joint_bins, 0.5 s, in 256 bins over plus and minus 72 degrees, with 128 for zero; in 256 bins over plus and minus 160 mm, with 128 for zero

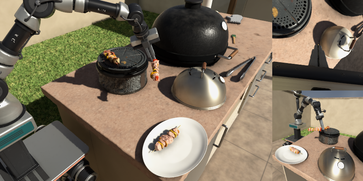R joints 11 41 -27 69 31 51 -87, 670 -292 252, 42 -10 -90, 61 -71 36, 2. Torso joints 280. Camera -66 -810 743, 60 52 -61, 65 -76 -1

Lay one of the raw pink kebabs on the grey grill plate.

117 129 135 122 127 134 119 0 128
